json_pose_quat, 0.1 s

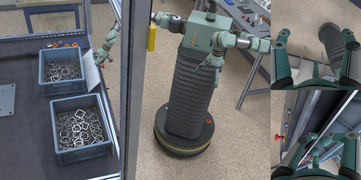R 325 -703 79, 30 -40 -87, 52 -70 50, 10, tips 0 0 147, 17 10 108, -17 9 108. L 481 107 378, 0 0 -100, 0 -100 0, 142, tips 0 82 147, 71 -41 147, -71 -41 147. Base. Camera 1755 118 1363, -69 -24 -68, -37 93 5
{"right": {"position": [0.325, -0.703, 0.079], "rotation": [0.244, 0.918, 0.303, 0.081], "gripper": 0.010, "thumb": [0.000, 0.000, 0.147], "index": [0.017, 0.010, 0.108], "middle": [-0.017, 0.009, 0.108]}, "left": {"position": [0.481, 0.107, 0.378], "rotation": [0.001, -1.000, -0.001, 0.001], "gripper": 0.142, "thumb": [0.000, 0.082, 0.147], "index": [0.071, -0.041, 0.147], "middle": [-0.071, -0.041, 0.147]}, "base": [0.000, 0.000, 0.000]}

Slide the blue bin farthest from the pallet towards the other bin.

{"right": {"position": [0.335, -0.716, 0.094], "rotation": [0.245, 0.917, 0.304, 0.081], "thumb": [0.000, 0.000, 0.146]}, "left": {"position": [0.480, 0.107, 0.378]}}
